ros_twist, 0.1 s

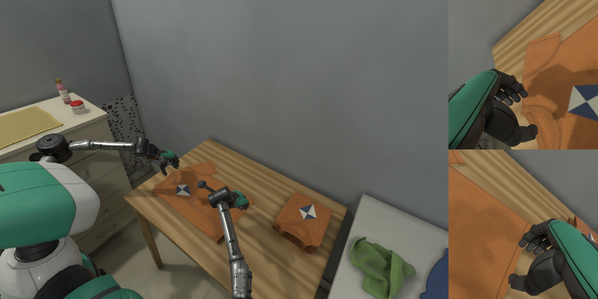R 615 -195 71, -1 1 -100, 100 0 -1, 47, tips 15 16 124, 21 78 125, 4 78 125, -12 79 122, -27 81 109. L 614 177 73, 0 -1 -100, -100 0 0, 47, tips 14 -15 124, 21 -78 126, 4 -78 125, -12 -79 122, -28 -80 109. Base. Camera 165 -473 812, 63 46 -63, 61 -79 3

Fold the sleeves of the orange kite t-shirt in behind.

right_twist: {linear: {x: 0.101, y: 0.001, z: -0.037}, angular: {x: 0.00, y: 0.00, z: 0.00}}
right_gripper: {position: 0.047}
right_thumb: {thumb_x: 0.000, thumb_y: 0.000, thumb_z: 0.000}
right_index: {index_x: 0.000, index_y: 0.000, index_z: 0.000}
right_middle: {middle_x: 0.000, middle_y: 0.000, middle_z: 0.000}
right_ring: {ring_x: 0.000, ring_y: 0.000, ring_z: 0.000}
right_little: {little_x: 0.000, little_y: 0.000, little_z: 0.000}
left_twist: {linear: {x: 0.100, y: 0.000, z: -0.039}, angular: {x: 0.00, y: 0.00, z: 0.00}}
left_gripper: {position: 0.047}
left_thumb: {thumb_x: 0.000, thumb_y: 0.000, thumb_z: 0.000}
left_index: {index_x: 0.000, index_y: 0.000, index_z: 0.000}
left_middle: {middle_x: 0.000, middle_y: 0.000, middle_z: 0.000}
left_ring: {ring_x: 0.000, ring_y: 0.000, ring_z: 0.000}
left_little: {little_x: 0.000, little_y: 0.000, little_z: 0.000}
cmd_vel: {linear: {x: 0.000, y: 0.000}, angular: {z: 0.00}}
